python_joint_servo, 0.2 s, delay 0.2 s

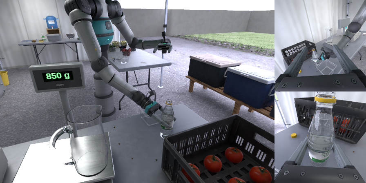R joints 23 14 -54 42 -69 -45 -52, 530 -227 96, 90 -32 -31, -34 -94 -1, 64. L joints 13 33 -8 89 -62 80 -85, 392 93 377, 8 -99 -7, -99 -8 -8, 80. Torso joints 411. Camera 616 -907 580, -33 84 -43, 93 36 0
right.servo_j([0.393, 0.243, -0.940, 0.741, -1.213, -0.792, -0.902])
right.gripper.move(0.064)
left.servo_j([0.231, 0.568, -0.137, 1.553, -1.078, 1.396, -1.491])
left.gripper.move(0.080)
torso.move(0.411)

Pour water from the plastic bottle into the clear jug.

right.gripper.move(0.060)
